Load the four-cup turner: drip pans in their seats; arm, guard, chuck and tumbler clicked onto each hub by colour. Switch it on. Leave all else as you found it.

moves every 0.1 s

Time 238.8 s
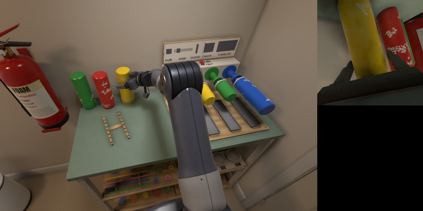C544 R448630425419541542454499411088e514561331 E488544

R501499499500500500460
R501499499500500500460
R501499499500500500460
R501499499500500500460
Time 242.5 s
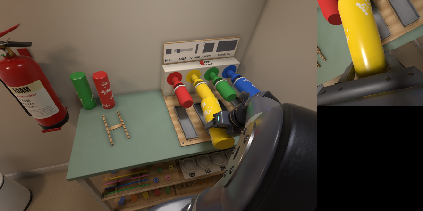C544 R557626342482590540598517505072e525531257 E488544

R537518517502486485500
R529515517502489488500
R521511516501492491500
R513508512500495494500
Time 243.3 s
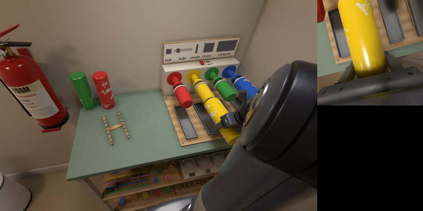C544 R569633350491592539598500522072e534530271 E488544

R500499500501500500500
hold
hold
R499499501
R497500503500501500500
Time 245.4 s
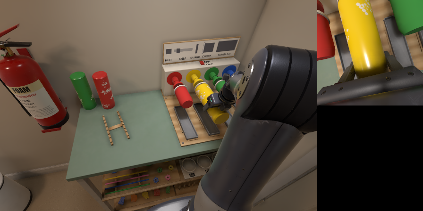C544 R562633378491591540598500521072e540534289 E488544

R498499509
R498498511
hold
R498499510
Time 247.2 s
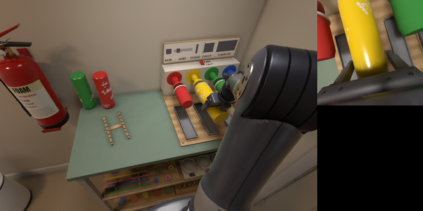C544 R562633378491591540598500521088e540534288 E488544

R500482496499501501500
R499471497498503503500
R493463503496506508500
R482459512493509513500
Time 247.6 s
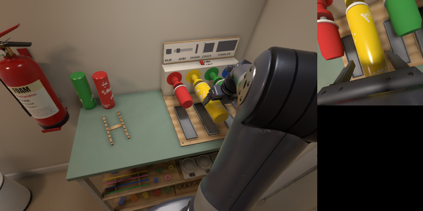C544 R561622377488592538599506516088e538533284 E488544

R470463519491512516500
R462473520489513517500
R456483520488514518500
R452489521487514518500
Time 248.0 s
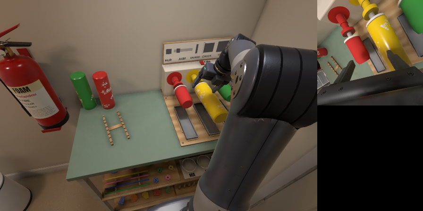C544 R546609386472592527595531494088e538534291 E488544

R449493520486514517500
R448496518486514517500
R446499517486514516500
R445502516485514516500
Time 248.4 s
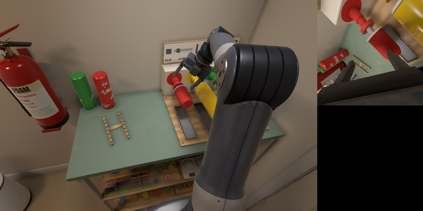C544 R523607394454588515581548466088e537539303 E488544

R445503515484513515500
R444504515483512515500
R443506515482512514500
R444507514482512514500
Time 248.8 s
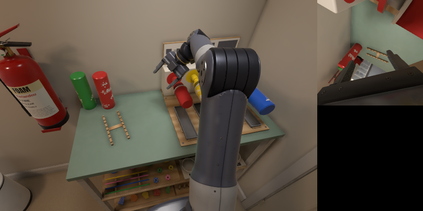C544 R499609401439579503562550439088e532546316 E488544

R445507514482511513500
R444508514481511513500
R443509514479511513500
R445509513479510512500
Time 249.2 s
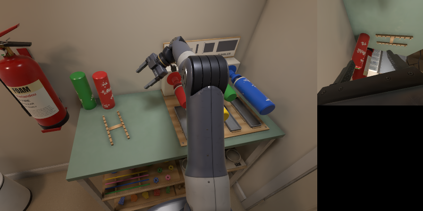C544 R474613407425566493541538417088e525556328 E488544

R445510513479509511500
R446510513479508511500
R452509512481507510500
R459508511483506508500
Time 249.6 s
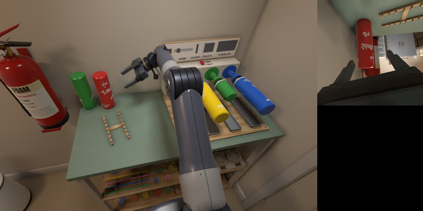C544 R451618412415550484527515405088e517572340 E488544

R466506508487504506500
R474506506490503505500
R482504503493502504500
R491502501
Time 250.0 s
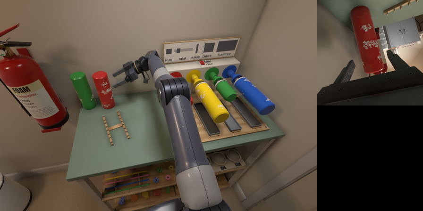C544 R440620415411542480522501403088e511584345 E488544

R497500500
hold
hold
R501499499
hold
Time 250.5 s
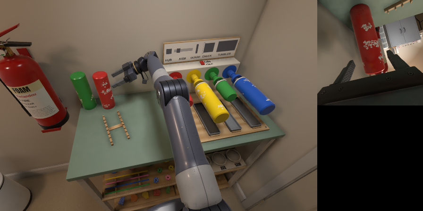C544 R438621415411541480522500402088e511584346 E488544

R498500499
R495502498
R489505496499500500500
R483509495
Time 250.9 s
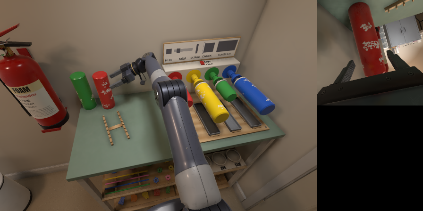C544 R434623414411541480522499402088e509585345 E488544

R477512494
R474513493
R476512494
R481510495
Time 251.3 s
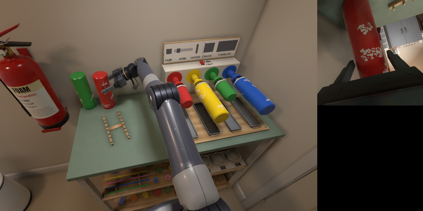C544 R424629412411541480522499402088e504588345 E488544

R488506497500501500500
R493502498
R497500498
hold
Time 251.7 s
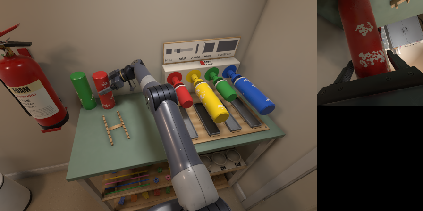C544 R420630411411541480521499402088e502589345 E488544

hold
hold
R502499500500500500460
R502499499500500500460
R501499499500500500460
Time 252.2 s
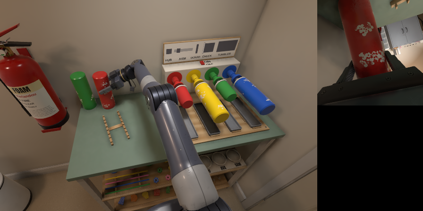C544 R421630411411541480521499402073e502589345 E488544

R500499499500500500460
R501499499500500500490
R501499499500500500490
R502496498501500500490
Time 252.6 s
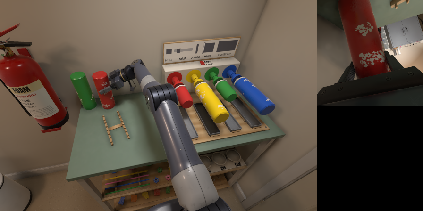C544 R421630411411541480521499402072e502589345 E488544

R503492496502499499500
R508488493505498498500
R514486490510498497500
R521485486515496494500
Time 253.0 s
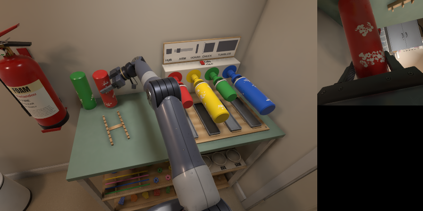C544 R425626408413546483524509403072e503581341 E488544

R527487481519494492500
R532491476521493491500
R535495471521492490500
R537498468521491489500
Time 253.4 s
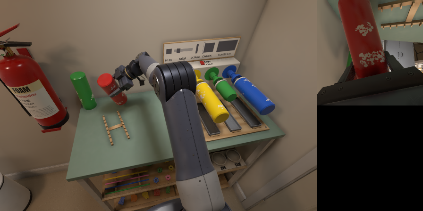C544 R438623398422562491537534413072e509560329 E488544

R537500466520491489500
R539501463519490488500
R540503461519490488500
R540504461517490489500
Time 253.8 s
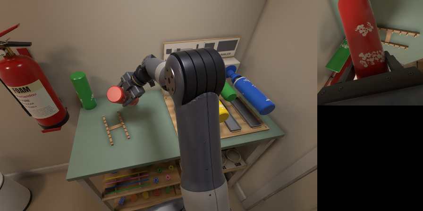C544 R455624382434575501555549433072e516544311 E488544

R541505460516489488500
R543505459516489488500
R544505459515489488500
R545506459514489487500
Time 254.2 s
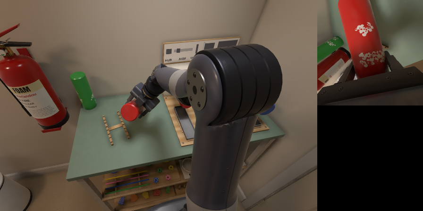C544 R473627365447584510573552455072e523534291 E488544

R546506461514489487500
R546506463513489487500
R549506464513489487500
R550506467512489486500
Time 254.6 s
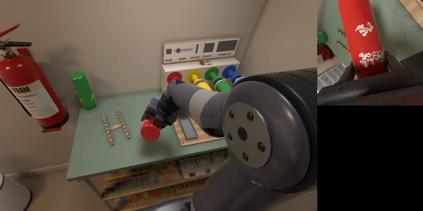C544 R493630349461590521588543479072e529530270 E488544

R552506470511488486500
R553505475511488485500
R554504480510489485500
R554503487509489485500
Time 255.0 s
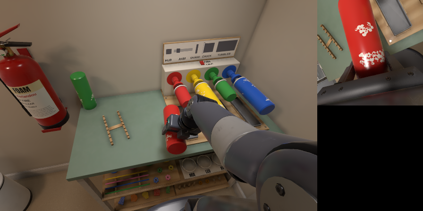C544 R516632338475592530597525502072e531531252 E488544

R553502494509489486500
R548501502508491487500
R541500508506493488500
R533499513504494490500
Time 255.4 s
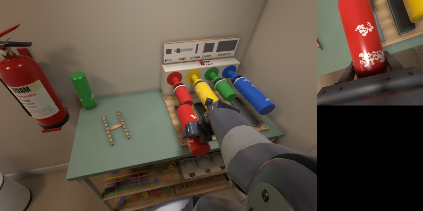C544 R533633339486592537598508516072e527532249 E488544

R525498516503495493500
R517498514502497495500
R508499510
R503499505501500499500
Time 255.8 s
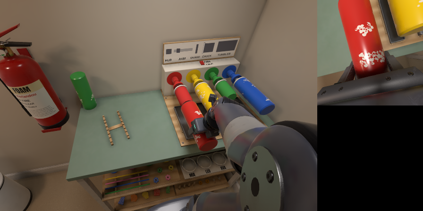C544 R541633344491592539598500522072e527531254 E488544

R501499502
hold
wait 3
R500500501
hold
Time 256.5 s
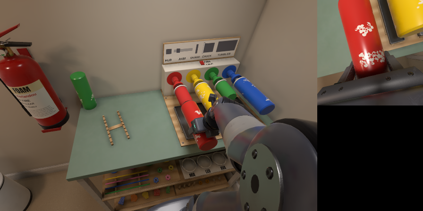C544 R541633344492591540598500522072e527531254 E488544

hold
hold
R499499502
R499499504500501500500
R499499505
